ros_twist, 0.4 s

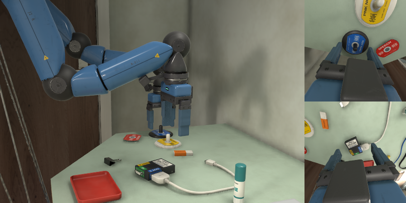R 480 -348 139, 0 0 -100, 0 -100 0, 94. L 592 -8 42, 0 0 -100, -100 -4 0, 80. Camera 69 -1167 405, 38 90 -21, 92 -39 0

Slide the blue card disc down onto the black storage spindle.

right_twist: {linear: {x: 0.000, y: 0.000, z: 0.000}, angular: {x: 0.00, y: 0.00, z: 0.00}}
right_gripper: {position: 0.094}
left_twist: {linear: {x: -0.001, y: 0.001, z: 0.140}, angular: {x: 0.00, y: 0.00, z: 0.00}}
left_gripper: {position: 0.080}
